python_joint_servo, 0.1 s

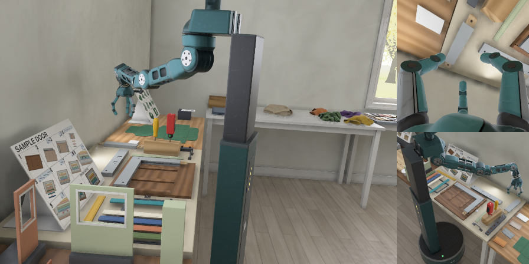R joints 30 64 37 -28 -75 -132, 600 -357 1005, -1 3 -100, -22 98 3, 78, tips 0 -47 153, 41 24 153, -41 24 153. Torso joints 705. Base. Camera -344 1295 1379, 29 -93 -24, -95 -31 7
arm.servo_j([0.528, 1.121, 0.642, -0.488, -1.306, -2.299])
arm.gripper.move(0.078)
arm.move_thumb(0.000, -0.047, 0.153)
arm.move_index(0.041, 0.024, 0.153)
arm.move_middle(-0.041, 0.024, 0.153)
torso.move(0.705)
base.move(0.000, 0.000, 0.000)

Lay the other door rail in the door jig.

arm.servo_j([0.528, 1.122, 0.645, -0.487, -1.310, -2.300])
arm.gripper.move(0.079)
arm.move_index(0.041, 0.023, 0.152)
arm.move_middle(-0.041, 0.023, 0.152)
torso.move(0.679)
